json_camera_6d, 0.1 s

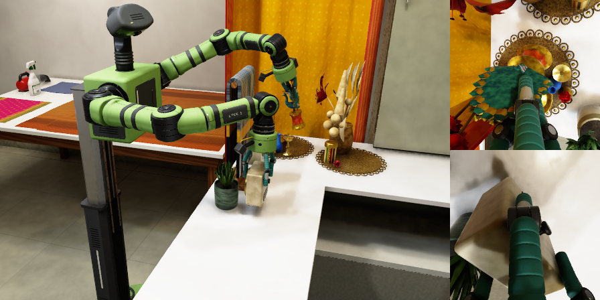R 109 85 1273, -3 95 31, 96 12 -26, 80. L 267 -213 1633, 38 72 58, 24 53 -81, 9. Camera 694, 0 -92 -39
{"right": {"position": [0.109, 0.085, 1.273], "rotation": [0.283, -0.293, 0.913, 0.958, 0.118, -0.260], "gripper": 0.080}, "left": {"position": [0.267, -0.213, 1.633], "rotation": [0.895, -0.446, -0.023, 0.242, 0.528, -0.814], "gripper": 0.009}}

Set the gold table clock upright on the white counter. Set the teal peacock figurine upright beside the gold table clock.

{"right": {"position": [0.089, 0.103, 1.216], "rotation": [0.283, -0.295, 0.913, 0.959, 0.115, -0.260], "gripper": 0.060}, "left": {"position": [0.231, -0.244, 1.591], "rotation": [0.843, -0.530, -0.089, 0.235, 0.513, -0.826], "gripper": 0.000}}
